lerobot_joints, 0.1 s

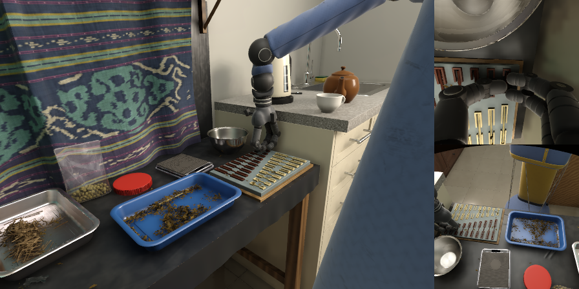R joints 111 37 -128 105 -67 6 -131, 760 -283 31, 2 -10 -100, 26 -96 10, 0, tips 0 -11 159, 15 9 160, -15 9 160. Torso joints 567. Base. Camera 49 311 385, 83 -45 -34, -49 -87 -4
{"j1.pos": 111.3, "j2.pos": 37.0, "j3.pos": -128.0, "j4.pos": 105.0, "j5.pos": -66.5, "j6.pos": 6.1, "j7.pos": -130.9, "grip.pos": 0, "thumb_x.pos": 0.0, "thumb_y.pos": -11.0, "thumb_z.pos": 158.7, "index_x.pos": 15.2, "index_y.pos": 9.1, "index_z.pos": 160.1, "middle_x.pos": -15.2, "middle_y.pos": 9.2, "middle_z.pos": 160.1, "t1.pos": 567.2, "forward.pos": 0.0, "left.pos": 0.0, "turn_left.pos": 0.0}

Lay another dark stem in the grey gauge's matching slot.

{"j1.pos": 111.3, "j2.pos": 37.0, "j3.pos": -128.0, "j4.pos": 105.0, "j5.pos": -66.5, "j6.pos": 6.1, "j7.pos": -130.9, "grip.pos": 3, "thumb_x.pos": 0.0, "thumb_y.pos": -13.9, "thumb_z.pos": 158.6, "index_x.pos": 15.2, "index_y.pos": 12.5, "index_z.pos": 159.8, "middle_x.pos": -15.2, "middle_y.pos": 12.6, "middle_z.pos": 159.8, "t1.pos": 567.2, "forward.pos": 0.0, "left.pos": 0.0, "turn_left.pos": 0.0}
